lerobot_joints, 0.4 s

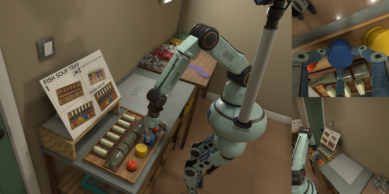R joints -47 45 101 -11 30 17, 330 378 56, 1 0 -100, 78 63 0, 52, tips 0 -34 146, 29 17 146, -30 17 146. Torso joints 291. Base. Camera 93 1206 885, 27 -78 -56, -91 -40 11
{"j1.pos": -46.9, "j2.pos": 45.4, "j3.pos": 100.5, "j4.pos": -10.9, "j5.pos": 29.7, "j6.pos": 17.5, "grip.pos": 37, "thumb_x.pos": 0.0, "thumb_y.pos": -33.5, "thumb_z.pos": 146.2, "index_x.pos": 29.2, "index_y.pos": 16.7, "index_z.pos": 145.6, "middle_x.pos": -30.3, "middle_y.pos": 17.2, "middle_z.pos": 146.2, "t1.pos": 291.2, "forward.pos": 0.0, "left.pos": 0.0, "turn_left.pos": 0.0}

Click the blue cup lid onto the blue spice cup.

{"j1.pos": -46.8, "j2.pos": 46.3, "j3.pos": 100.1, "j4.pos": -11.2, "j5.pos": 29.2, "j6.pos": 17.7, "grip.pos": 26, "thumb_x.pos": 0.0, "thumb_y.pos": -9.3, "thumb_z.pos": 136.6, "index_x.pos": 1.6, "index_y.pos": 0.1, "index_z.pos": 133.0, "middle_x.pos": -0.8, "middle_y.pos": -0.9, "middle_z.pos": 131.5, "t1.pos": 291.0, "forward.pos": 0.0, "left.pos": 0.0, "turn_left.pos": 0.0}
